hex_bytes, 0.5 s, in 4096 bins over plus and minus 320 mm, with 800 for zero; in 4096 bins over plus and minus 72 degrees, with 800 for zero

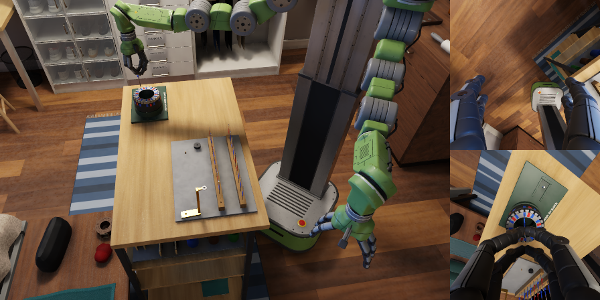R -376 882 1277, 9 99 -11, 78 0 63, 0, tips 18 -5 146, 18 6 146, -18 4 145, -18 -5 145. L 309 831 431, 0 100 0, -82 0 57, 126, tips 18 74 147, 18 -74 147, -18 -74 147, -18 74 147. Base. Camera 1908, 0 74 68, 100 0 0

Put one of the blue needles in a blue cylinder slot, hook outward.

8327F982C7EE802801FFF800800800800800800800800800800800800800800800800800800000800800800800800800800800800800800800800800800
